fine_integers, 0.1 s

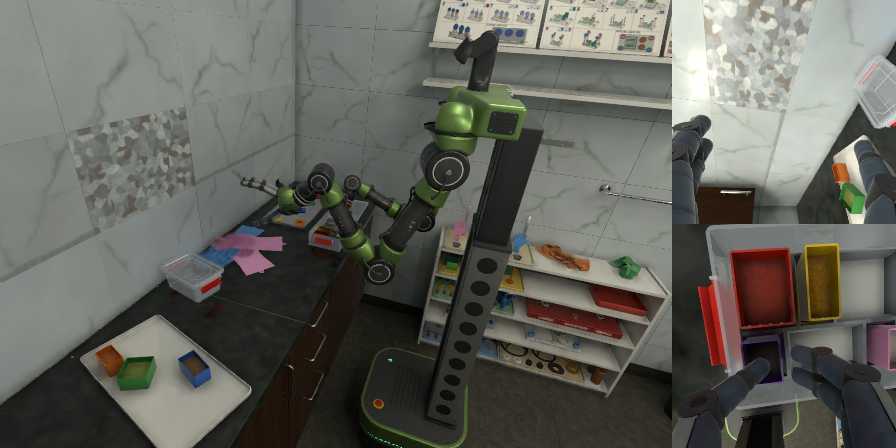R 493 -144 73, 17 -10 -98, -1 -100 10, 19, tips 0 -22 148, 12 15 147, -12 14 147. L 615 360 400, 96 26 -14, -11 -13 -98, 126, tips 0 75 145, 12 -74 147, -12 -74 147. Base. Camera 68 1226 866, 27 -84 -46, -94 -33 6
49344,-14377,7304,30328,-84,2609,1941,0,-2217,14766,1151,1458,14691,-1152,1409,14656,61505,36014,39960,-15081,10377,-10236,12610,0,7517,14544,1151,-7404,14655,-1151,-7405,14655,0,0,0

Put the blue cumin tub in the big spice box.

49368,-14271,10747,30317,-83,2602,1384,0,-1617,14566,1151,1408,14647,-1152,1422,14652,61485,36007,39967,-15083,10371,-10244,12610,0,7519,14543,1151,-7410,14652,-1151,-7410,14652,-2,3,-4
